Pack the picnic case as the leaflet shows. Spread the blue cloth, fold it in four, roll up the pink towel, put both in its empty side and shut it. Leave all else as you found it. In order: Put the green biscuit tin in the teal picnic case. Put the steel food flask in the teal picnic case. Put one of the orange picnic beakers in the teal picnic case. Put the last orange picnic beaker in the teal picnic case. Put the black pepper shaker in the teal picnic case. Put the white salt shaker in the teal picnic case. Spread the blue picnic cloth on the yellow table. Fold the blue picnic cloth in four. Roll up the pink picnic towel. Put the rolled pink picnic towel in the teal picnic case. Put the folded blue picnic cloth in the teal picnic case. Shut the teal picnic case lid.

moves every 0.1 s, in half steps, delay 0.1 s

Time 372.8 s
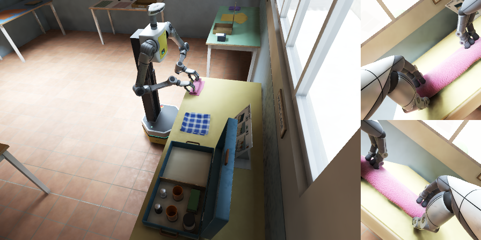C545 R508823672548587496587451493032t515527634i525576635m507575635r489574631e382793641 L520823716544587480420549536032t515473634i525425635m507425635r489426632e492780820

R505498497498500484500t501504500i500495500m500495500r500496500 L502500498494500485500i500505500m500505500r500504500
R502500498498500484500t501504500i500495500m500495500r500496500 L502500498494500485500t501496500i500505500m500505500r500504500
R502500498499500482500i500495500m500495500r500496500 L502500500492500485500t501496500i500505500m500505500r500504500
R502498498499500480500t501503500i500495500m500495500r500496500 L502500500492500483500i500505500m500505500r500504500
R502498498501500494500t501504500i500494500m500495500r500496500 L502498500497500494500t501497500i500505500m500505500r500505500
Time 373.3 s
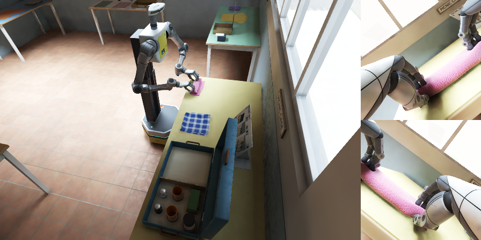C545 R510823672561579495579439494019t516533634i525568636m507568636r489568631e377793652 L521823715555579475427561532019t516467634i525433636m507432635r489432632e490781820

R504494499503500510500i500494500m500494500r500495500 L504492499505500511500t501496500i500505500m500505500r500505500
R508486497503500525500t501504500i500495499r500496500 L508488497511500524500i500505500m500505500r500504500e520486501
R506490497502500533500t501505500i500495499m500494499r500496500 L509488495514500530500t501496500i500505499m500506499r500504499e527484498
R506492499503500539500t501506500i500494500m500493499r500494500 L509488495516500532500t501495500i500507499m500507499r500506499e527486496
R504492501503500539500m500493499r500494500 L506488497516500532500t501494499i499507499m500507499r500506500e527488492
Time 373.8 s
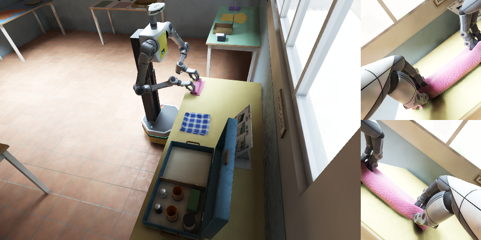C545 R511821671548587496587452493011t516534635i525561636m507563636r489561632e382793645 L523821715543588480420547536011t516466635i525439636m507438636r489439631e492779820

R502492502502500527500t501503499i499493500m499495499r500494500 L502492500509500521500t500497499i499506499m500507499r500505500
R498494502500500512500i499492498m499498498r500494499 L500492502505500511500i499507499m500507499r500505500
R496480501500500512500t502512497m499495498 L496482501507500511500m499508499r500505500
R498464500501500522500t504530490i497488494m500490495 L496466499509500519500t501490498i499505498m499504498
R517464494502500531500t506543481i495481490m499486494 L515464494513500526500t503472491i497513494m499509495
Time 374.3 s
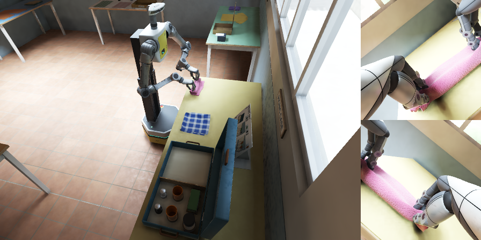C545 R511818672530595498595470493007t516534635i525555636m506560636r489552631e393795636 L523819715527596488413530539007t515468635i525445636m507444637r489447632e497777819

R538474489503500535500t507547476i494478488m499484492r500499500 L538472489514500530500t506458482i495520490m499512493e558470474
R550478487503500535500t506544476 L550478487516500531500t506454476i494523488m499515491e567464469
R550480489501500535500t506544476 L550480487516500531500t506455476e563462468
R542490490501504535500t506544476i494477488 L542490488514496530500t506455477i494523488m500515492e553468467
R536502489503506535500t506544476i493477488m499484492 L536502491514494530500t506456477
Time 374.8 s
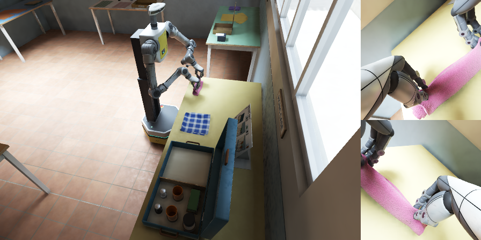C545 R520813670501600500600499492002t517539635i526555635m506560636r489552631e420796633 L532813712500600500409500541001t516463634i524446635m503445635r489449631e510770813

R534510491503508533500t506544476 L534512491514492530500t506456477i494524488
R536512489503508533500t506544476 L536514491514492530500t506455476i493525487m495517492
R534520489503510533500t506544476 L536520491512492532500t506455476
R532528490503510533500t506544476 L533528493512490532500t506454476i493524487
R530534490505508533500t506544476 L529534494512490532500t507454476
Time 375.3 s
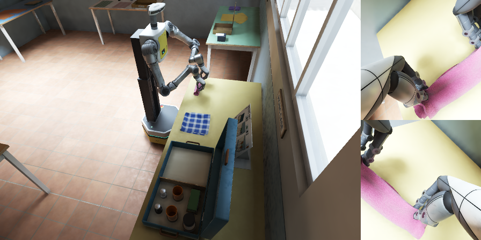C545 R528817667471595504594530486001t517539635i526554635m503558636r489552631e442794637 L540817710472595510410470533001t516463635i525448635m509445636r489449632e520765803

R527534492506508531500t506544476e563478501 L527536494510492530500t507454476
R517522494t504535483i495484492m502489494r500503500e538482489 L519524495504496515500t505463483i495517492m497511494r500497500
R506508497498500498500t502520494i498494497m502494497r500505500 L508508497500500498500t503477493i498507496m498506496
R500500498497498490500t500502499i499506500m502502499r500509500 L500500500497502490500t501493499i500494500m498497498r500492500
R500500498498498488500t501504500m502499499r500505500 L500498500497502490500i499496500m499499499r500496500
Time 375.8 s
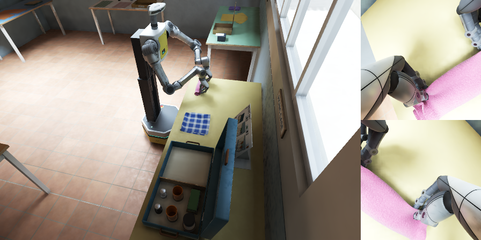C545 R533822667457590508588544483003t516538635i527555635m504561636r489556631e453790638 L545822709458590514415456528002t516462635i526445636m508443637r489446632e523763797

R503500496497498490500t500501500i498507500m502501499r500506500 L502500500497502492500t501496499i498495499m499498498r500495500
R505500497499498492500t500503499i498504500m502499498r500502500 L504500499497500494500t501495499i499498499m499500498r500498500
R504498499t500499498i498506499m502503498r500505500 L504498499497500494500t500498499i499495499m499497498r500495500
R504496499499498496500t500501499i499500500m501500499r500501500 L504496499t501497498i499498499m500499498r500498500
R504496499499498496500t500498499i501502500m500503500r500504500 L504498499499502496500t500501498i499496499m500496499r500495500
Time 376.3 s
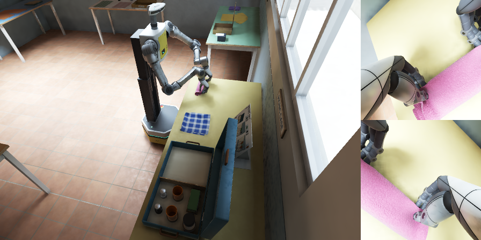C545 R534822666462592507591538484012t516537634i524565635m508564635r489564631e451791636 L546822709464593512412462530009t516462635i524436635m506437635r489438631e522764798

R504498499t500497499m499503500r500504500 L506498499i500497500r500497500
R504498499501500496500t499493499i501505500m499506500r500507500 L504498499499500496500t499505499i500494500m500495500r500494500
R504496499t499496499i500502500m499502500r500502500 L504496499t499505500i501497501m500497501
R502496498499500496500t499494500i500504501m500504501r500504500 L504496499t499508500i501496501m500495501r500493500
R504496499t499495500i500503500 L504496499500502498500t499507500r500496500e508492497
